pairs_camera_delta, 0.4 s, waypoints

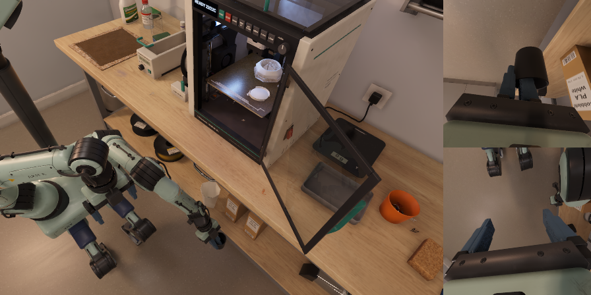R -289 161 716, -7 63 77, 68 -54 50, 94. L -21 430 1158, 38 79 48, 66 -60 46, 13. Camera 1558, 7 -63 -77

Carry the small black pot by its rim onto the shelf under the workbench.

R: position x=+0 y=+0 z=+0 | L: position x=-66 y=-50 z=+113 rotation rx=+1.7 ry=-12.6 rz=-16.3 grip=-4
